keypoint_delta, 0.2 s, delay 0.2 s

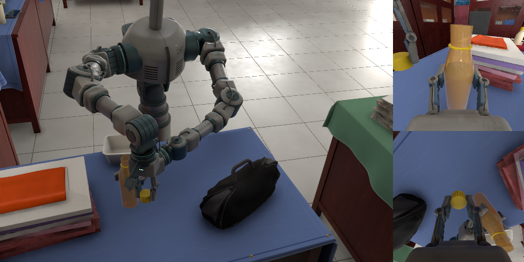R -118 786 781, 0 100 -1, -97 1 23, 32. L -193 817 862, -70 5 -71, -71 1 70, 52. Base. Camera 922, 2 59 81, 100 -3 0

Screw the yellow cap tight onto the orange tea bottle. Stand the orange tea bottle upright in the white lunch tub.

R467411541491500525510500480 L500501500506500493492500507 B500500500
